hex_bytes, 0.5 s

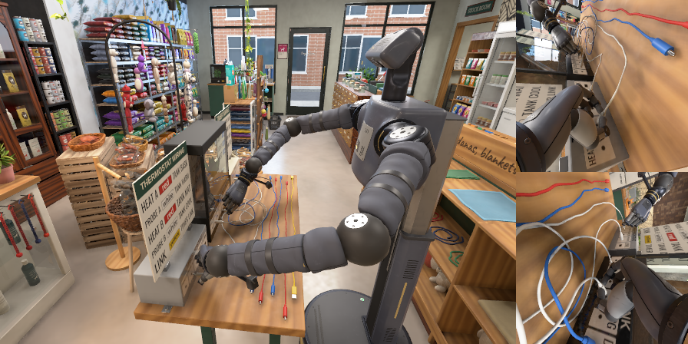R -129 599 922, -58 81 5, -8 0 -100, 1, tips 18 35 106, 19 58 108, 6 45 63, -11 43 55, -22 42 50. L -168 601 575, -57 82 8, -14 0 -99, 1, tips 18 -35 107, 18 -58 108, 7 -45 62, -10 -44 55, -22 -42 51. Base. Camera 1526, 0 41 91, 100 0 0

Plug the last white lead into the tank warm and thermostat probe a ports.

7DC801827800800800FE98008008008008008008008008008008008008008008007CD80081F800800800FE6800800800800800800800800800800800800800800800800800800
